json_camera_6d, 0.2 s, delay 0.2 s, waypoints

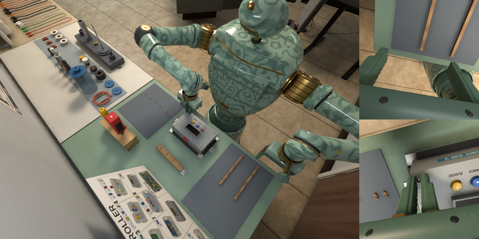R 45 -42 807, 0 51 86, 71 61 -35, 8. L 350 178 628, 0 51 86, -72 -60 36, 90. Base. Camera 1616, 0 -51 -86
{"right": {"position": [0.045, -0.042, 0.807], "rotation": [0.701, -0.615, 0.361, 0.713, 0.605, -0.354], "gripper": 0.008}, "left": {"position": [0.350, 0.178, 0.628], "rotation": [-0.697, 0.617, -0.365, -0.717, -0.599, 0.357], "gripper": 0.090}, "base": [0.000, 0.000, 0.000]}

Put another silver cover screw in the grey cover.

{"right": {"position": [0.044, -0.042, 0.808], "rotation": [0.695, -0.619, 0.366, 0.719, 0.600, -0.352], "gripper": 0.019}, "left": {"position": [0.351, 0.177, 0.628], "rotation": [-0.698, 0.616, -0.365, -0.716, -0.602, 0.353], "gripper": 0.090}, "base": [0.000, 0.000, -0.001]}
